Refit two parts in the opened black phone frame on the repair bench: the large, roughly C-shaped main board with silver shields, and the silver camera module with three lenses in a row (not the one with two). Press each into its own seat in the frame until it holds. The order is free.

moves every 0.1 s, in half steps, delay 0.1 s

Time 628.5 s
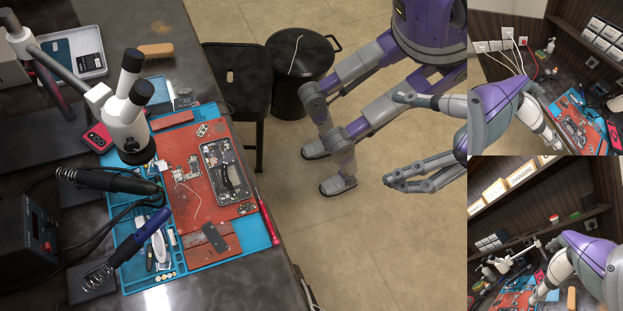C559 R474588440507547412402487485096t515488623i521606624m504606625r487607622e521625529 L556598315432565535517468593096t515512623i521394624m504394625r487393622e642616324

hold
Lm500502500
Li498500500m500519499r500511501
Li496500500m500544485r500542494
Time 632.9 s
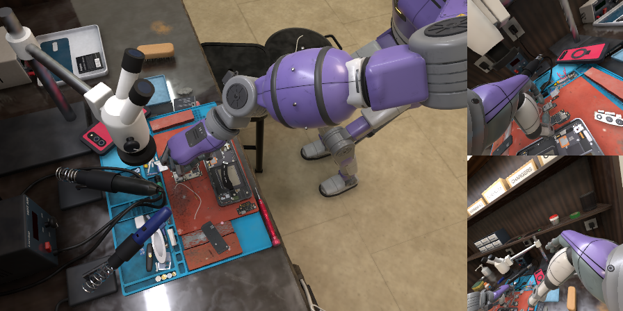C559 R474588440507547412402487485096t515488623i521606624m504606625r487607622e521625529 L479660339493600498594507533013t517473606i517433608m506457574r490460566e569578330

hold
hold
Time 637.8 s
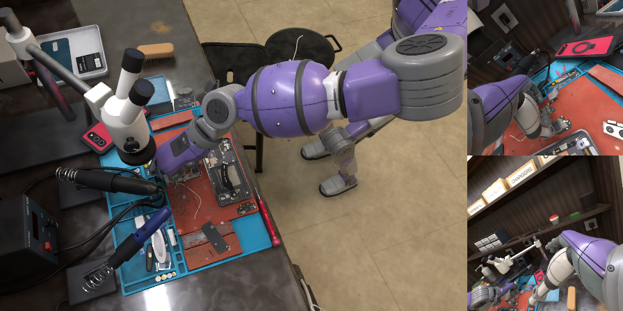C559 R474588440507547412402487485096t515488623i521606624m504606625r487607622e521625529 L473666338500600500594500534016t517475606i517431608m506457574r490460566e564586331

L499508498
L500504500
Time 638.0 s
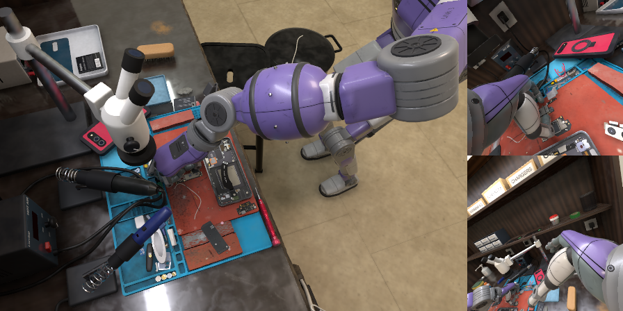C559 R474588440507547412402487485096t515488623i521606624m504606625r487607622e521625529 L473668337500600500594500534017t517475606i517431608m506457574r490460566e563587332

hold
L500500500
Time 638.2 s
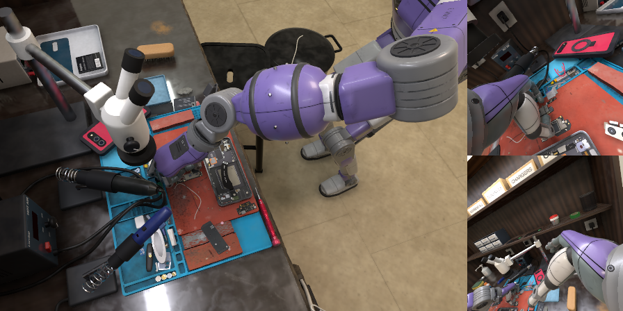C559 R474587440507547412402487485096t515488623i521606624m504606625r487607622e521625529 L473668338500600500594500534017t517475606i517431608m506457574r490460566e563587332

hold
hold
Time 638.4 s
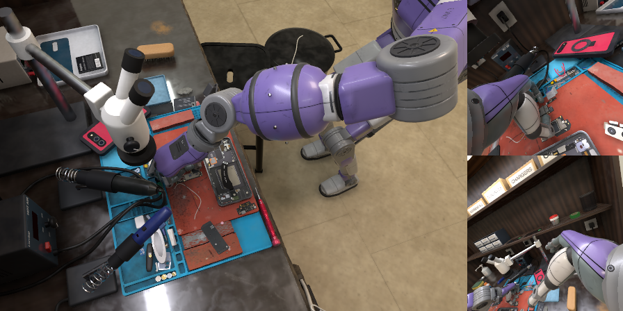C559 R474587440507547412402487485096t515488623i521606624m504606625r487607622e521625529 L473668338500600500594500534017t517475606i517431608m506457574r490460566e563587332

L500502500
L500504500
L500506500
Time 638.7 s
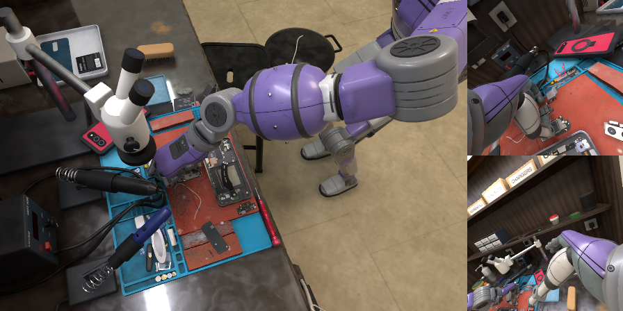C559 R474588440507547412402487485096t515488623i521606624m504606625r487607622e521625529 L473668338500600500594500534017t517475606i517431608m506457574r490460566e563587332

L500506500
hold
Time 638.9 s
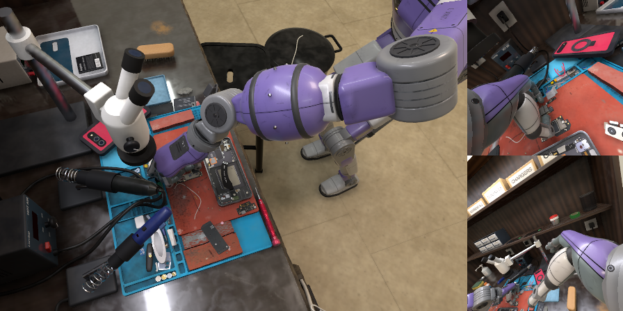C559 R474587440507547412402487485096t515488623i521606624m504606625r487607622e521625529 L473668338500600500594501534016t517475606i517431607m506457574r490460566e563588332

L502506499
hold
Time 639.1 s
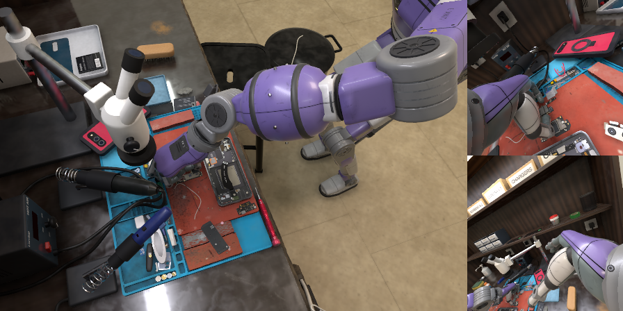C559 R474587440507547412402487485096t515488623i521606624m504606625r487607622e521625529 L473668338499600500594501534016t517475606i517431607m506457574r490460566e563588332

Lt500497500i500502501
L500506500t500495500i500504501
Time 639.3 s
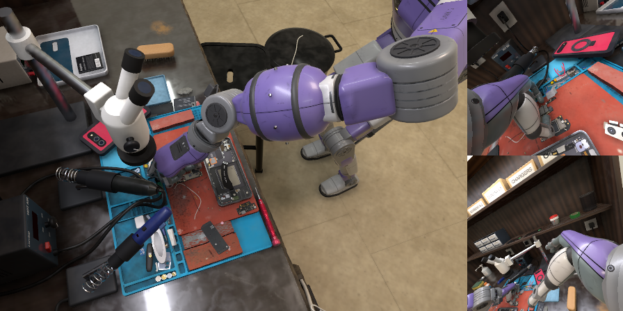C559 R474587440507547412402487485096t515488623i521606624m504606625r487607622e521626529 L473668338499600500594501534016t517475606i517431607m506457574r490460566e563588332

Li500505500
Li501505500
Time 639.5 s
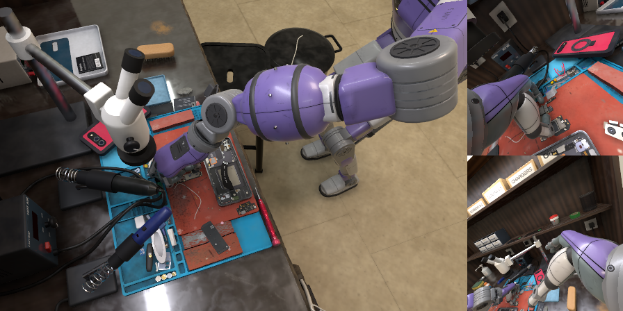C559 R474587440507547412402487485096t515488623i521606624m504606625r487607622e521626529 L473668338499600500594501534013t517473606i517433608m506457574r490460566e563588332

Li501505500
Lt501498500i501505500
